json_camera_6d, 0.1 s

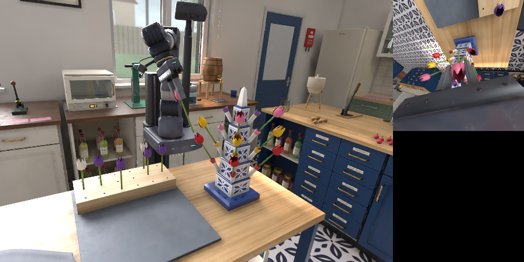R -59 -121 816, 38 92 13, -47 7 88, 29. Base. Camera 553, 5 -94 -34
{"arm": {"position": [-0.059, -0.121, 0.816], "rotation": [-0.799, 0.396, -0.452, -0.465, 0.069, 0.882], "gripper": 0.029}, "base": [0.000, 0.000, 0.000]}

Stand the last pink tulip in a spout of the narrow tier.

{"arm": {"position": [-0.009, -0.146, 0.823], "rotation": [-0.776, 0.469, -0.421, -0.439, 0.078, 0.895], "gripper": 0.028}, "base": [0.000, 0.000, 0.000]}
